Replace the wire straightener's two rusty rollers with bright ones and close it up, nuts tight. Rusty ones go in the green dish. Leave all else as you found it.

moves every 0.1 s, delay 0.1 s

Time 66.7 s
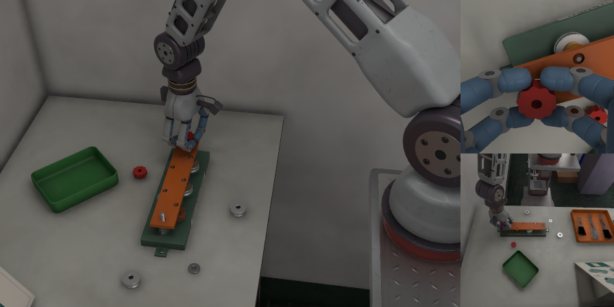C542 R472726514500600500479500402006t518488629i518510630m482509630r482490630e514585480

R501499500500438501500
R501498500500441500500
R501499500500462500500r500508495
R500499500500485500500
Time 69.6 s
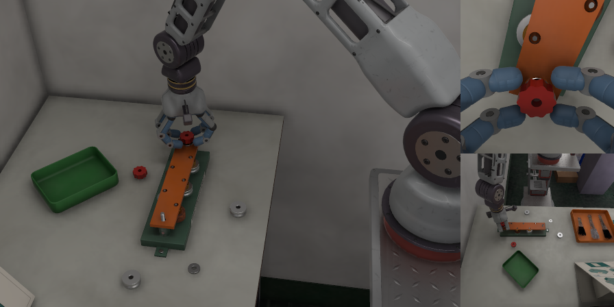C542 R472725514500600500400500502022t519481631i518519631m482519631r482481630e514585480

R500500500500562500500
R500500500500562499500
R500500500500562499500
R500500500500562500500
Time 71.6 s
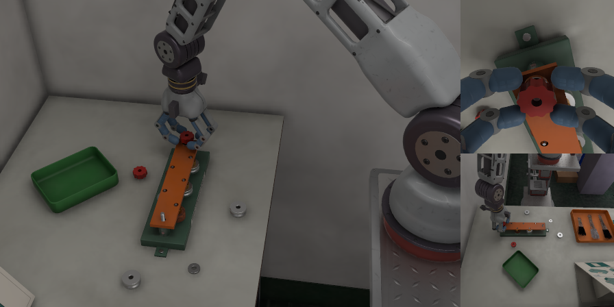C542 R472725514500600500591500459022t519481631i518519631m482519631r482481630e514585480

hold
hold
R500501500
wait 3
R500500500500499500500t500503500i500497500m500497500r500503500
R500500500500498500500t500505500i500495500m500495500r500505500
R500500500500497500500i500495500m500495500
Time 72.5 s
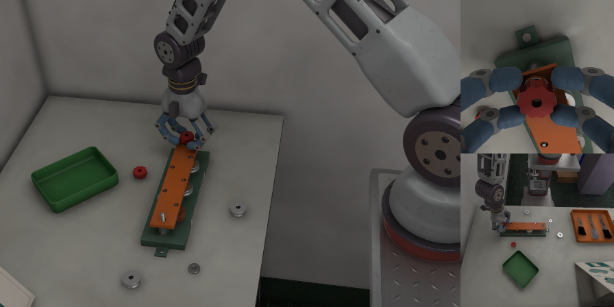C542 R472726514500600500591500459019t519483631i518518631m482517631r482483630e514585480

R500500500500497500500t500504500i500495500m500495500r500505500
R500500500500498500500t500498500i500495500m500495500r500505500
R500500500500494500500i500495500m500495500r500505500
R500500500500474500500t500501499i500498499m500498499r500502499
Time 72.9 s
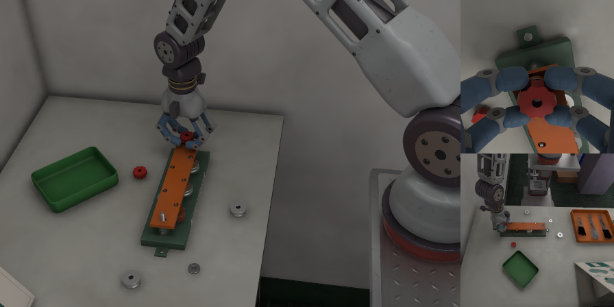C542 R472726514500600500593500462012t519486631i518513631m482513631r482487631e514585480

R500500500500452500500t500504498i500495497m500496497r500505497
R499500500500440501500t500506497i500492495m500493495r500507495
R499500500500438501500t500506497i500491494m500492495r500508495
R499499500500438501500i500490494r500508495
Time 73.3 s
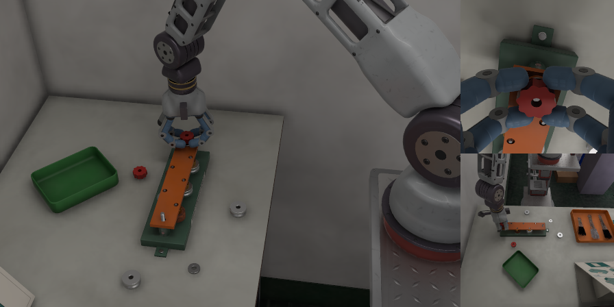C542 R472726514500600500596500529009t519487630i518512630m482510629r482490629e514585480

R499499500500438501500
R500499500500438501500t500506498i500489495m500492496r500508496
R499499500500438500500m500491496r500508496
R499499500500438500500t500506497i500489495
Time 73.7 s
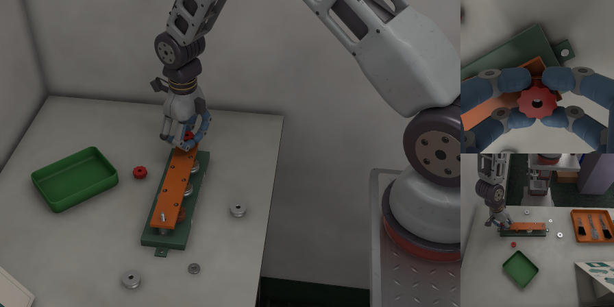C542 R472726514500600500548500588008t519488629i518512630m482509629r482491629e514585480

R499499500500438500500t500506497i500488495r500509496
R499499500500438501500
R499499499500438500500
R499499499500438500500
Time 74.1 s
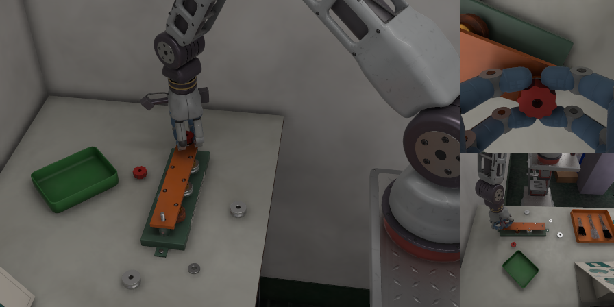C542 R472726515500600500453500588006t519489630i518511631m482508629r482491630e514585480

R499499499500437500500
R500499499500437500500
R500499499500438500500
R500499498500438500500
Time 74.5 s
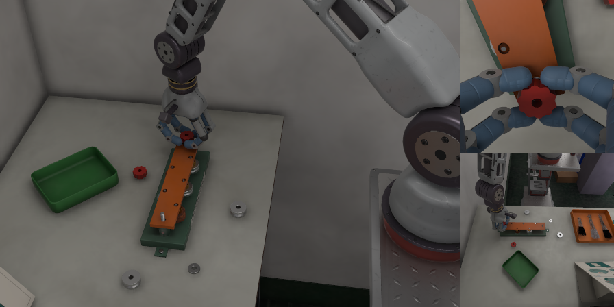C542 R472726515500600501402500519006t519489630i518511631m482508630r482491630e514585480

R500500498499438500500
R500500499499438500500
R500499499500438500500
R501499499500438501500
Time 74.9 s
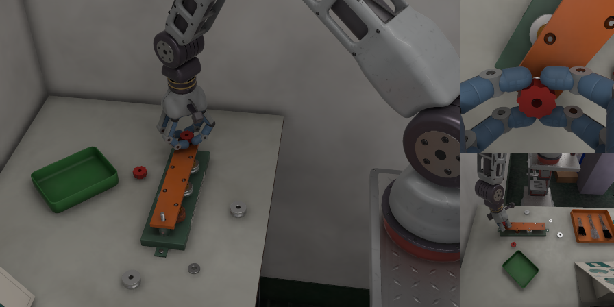C542 R472726515500600500423500436006t519489630i518511631m482508630r482491630e514585480

R501500499500438501500
R501500499500438500500
R501499499500438500500
R500499499500438500500
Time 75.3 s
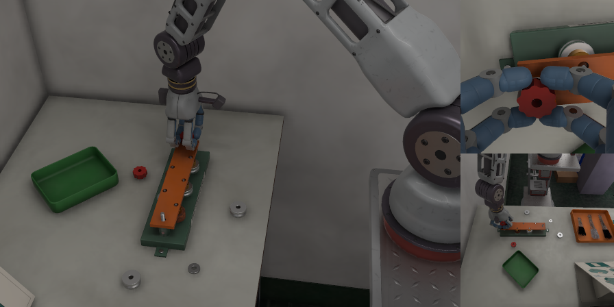C542 R472725515500600500490500401006t519489630i518511631m482508630r482491630e514585480

R500500500500442501500
R500500500500462501500
R500499500500485500500
R500500500500497500500
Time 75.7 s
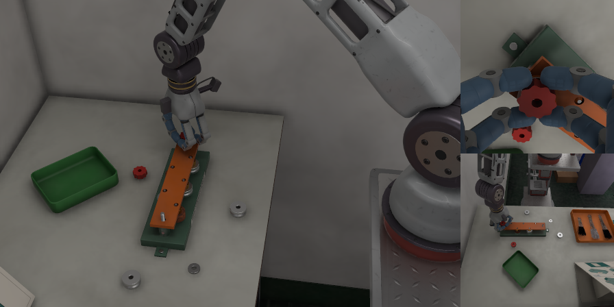C542 R472725514500600500561500421006t519489630i518511631m482508630r482491630e514585480

hold
hold
R500500500500501500500
R500499500500502500500t500503498i500493496m500496497r500505497
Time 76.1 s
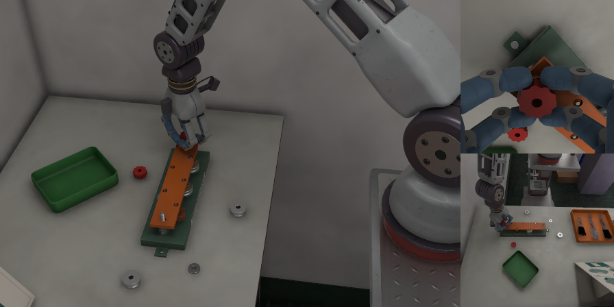C542 R472725514500600500563500422006t519489630i518511631m482508630r482491630e514585480

R500499500500503500500t500497499i500501498m500504499r500497499
R500500500500503500500t500493501i500507500m500509501r500491501
R500500500500502500500i500508500m500510501r500490501
R500499500500506500500t500495501i500508500m500509501r500491501
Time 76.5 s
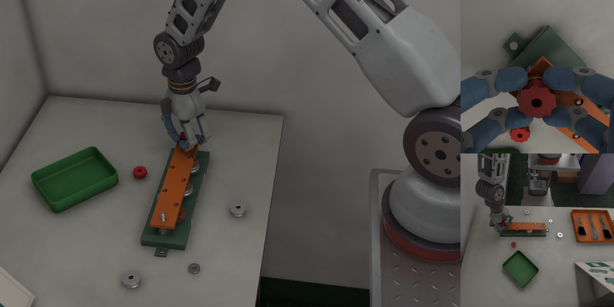C542 R472725514500600500560500420017t519483631i518516631m482515630r482485630e514585480

R500500500500526500500t500498500i500504500m500504500r500496500
R500500500500548500500i500501500m500501500r500499500
R500500500500559500500i500499500r500501500
R500500500500562499500t500501500m500499500
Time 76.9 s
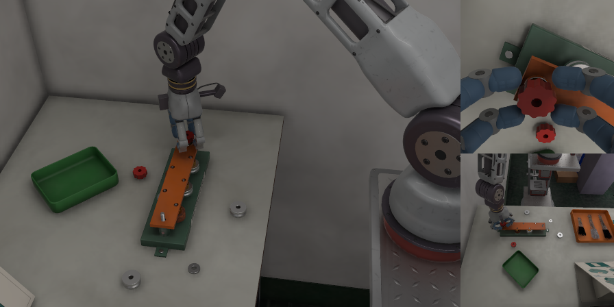C542 R472725514500600500508500400023t519481631i518519631m482519630r482481631e514585480

R500500500500562499500
R500500500500562500500
R500500500500562500500
R500500500500562500500
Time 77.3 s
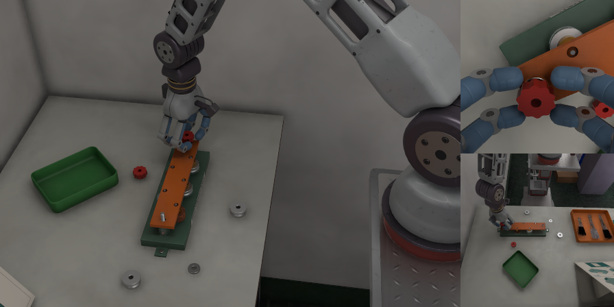C542 R472725514500600500428500431021t519482631i518519630m482518630r482482630e514585480

R500500500500562499500
R501500500500562499500
R500501500500562500500
R500500500500562500500
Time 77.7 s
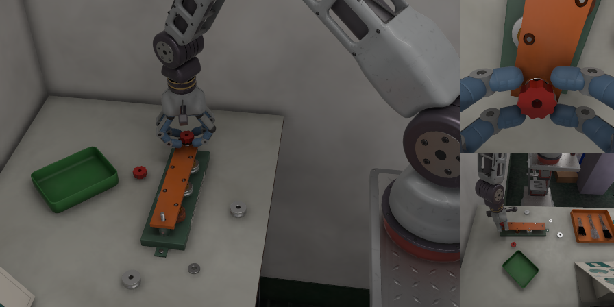C542 R472725514500600500400500501021t519482631i518519630m482518630r482482630e514585480

R500500500500562500500
R500500500500562500500
R500500500500562500500
R500500500500562499500
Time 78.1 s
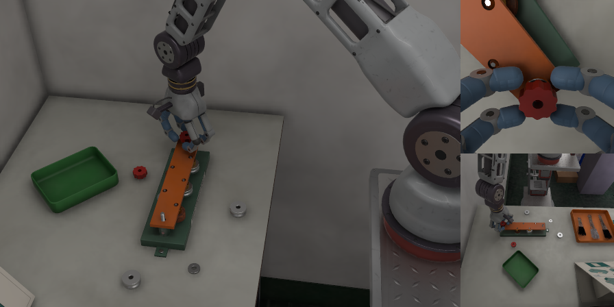C542 R472725514500600500447500585021t519482631i518519630m482518630r482482630e514585480

R500500500500562499500
R500500500500562499500
R500500500500562500500
R500500500500562500500
